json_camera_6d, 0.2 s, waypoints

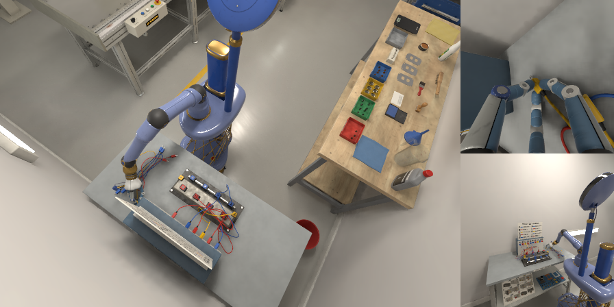R -546 276 1248, 1 94 35, -12 -34 93, 11, tips 0 -14 147, 12 6 148, -13 5 148. Base. Camera 1315, 7 -38 -92
{"arm": {"position": [-0.546, 0.276, 1.248], "rotation": [-0.993, 0.050, -0.105, -0.116, -0.345, 0.932], "gripper": 0.011, "thumb": [0.000, -0.014, 0.147], "index": [0.012, 0.006, 0.148], "middle": [-0.013, 0.005, 0.148]}, "base": [0.000, 0.000, 0.000]}

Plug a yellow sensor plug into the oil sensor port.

{"arm": {"position": [-0.546, 0.277, 1.249], "rotation": [-0.993, 0.047, -0.105, -0.115, -0.347, 0.931], "gripper": 0.000, "thumb": [0.000, -0.014, 0.147], "index": [0.000, 0.005, 0.143], "middle": [-0.001, 0.006, 0.144]}, "base": [0.000, 0.000, 0.000]}
